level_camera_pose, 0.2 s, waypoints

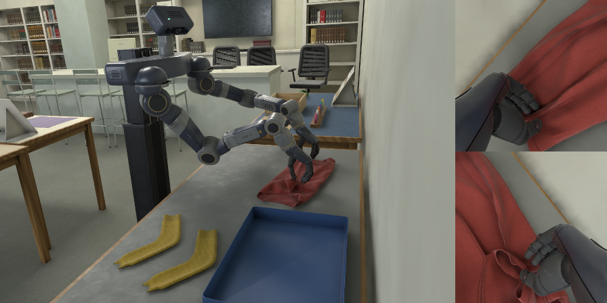R 242 548 1256, -12 99 0, 99 12 -3, 16, tips 15 33 124, 21 65 125, 4 62 124, -13 65 122, -29 67 110. L 332 572 1542, -11 99 6, -86 -13 49, 15, tips 15 -32 124, 21 -60 125, 3 -63 126, -13 -67 123, -29 -68 110. Base. Camera 599, -2 32 95, 100 5 0
R560637564488599500599512497016t500500500i500500500m500500500r500500500l500500500 L583643635489599506414487549015t500500500i500500500m500500500r500500500l500500500 B500500500

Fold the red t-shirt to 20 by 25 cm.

R561637564486599501599514497033t500491501i500504501m500509501r500505500l501505499 L584643635488599507414487549034t500509501i499490500m501493500r500498499l501497499
